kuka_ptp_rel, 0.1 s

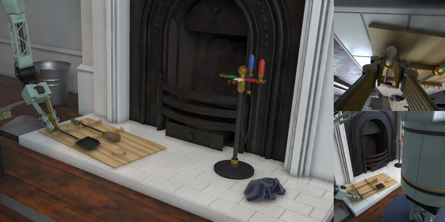R joints -28 109 61 132 -52 -11, 644 95 92, -9 -71 -70, 99 -13 0, 20. Torso joints 9. Base. Camera -617 -1477 794, 78 54 -30, 58 -82 3

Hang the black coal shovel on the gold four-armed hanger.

PTP_REL {A1 0.05, A2 -0.52, A3 0.88, A4 -0.27, A5 0.25, A6 0.35}
GRIP(17.1)
